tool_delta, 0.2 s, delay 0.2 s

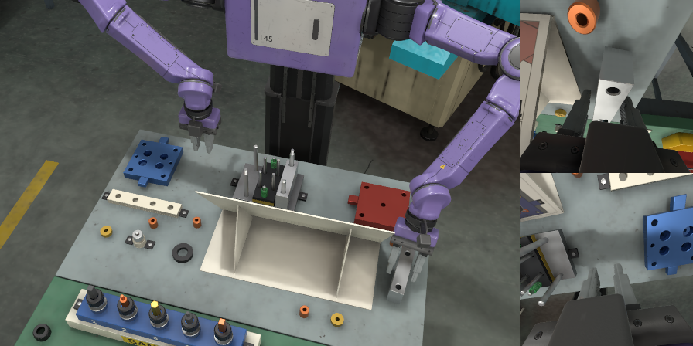R -148 1023 955, 0 100 0, -97 0 24, 24. L 337 1112 633, -19 88 -44, 92 0 -39, 47. Base. Camera 1975, 0 77 64, 100 0 0

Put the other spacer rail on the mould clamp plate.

R500500500 L496500493500500500453 B500500500
